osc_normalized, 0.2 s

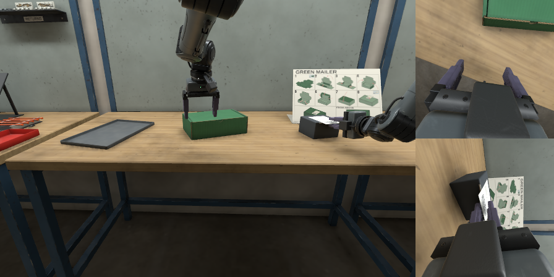R 328 -245 79, 98 -2 -17, 17 0 98, 16. L 354 290 143, 26 0 -97, 0 -100 0, 92. Base. Camera -395 415 323, 92 -18 -34, -20 -98 -2

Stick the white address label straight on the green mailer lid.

[0.000, 0.000, 0.000, 0.000, 0.000, 0.000, 0.69, 0.000, 0.000, 0.000, 0.000, 0.000, 0.000, -0.95, 0.000, 0.000, 0.000]
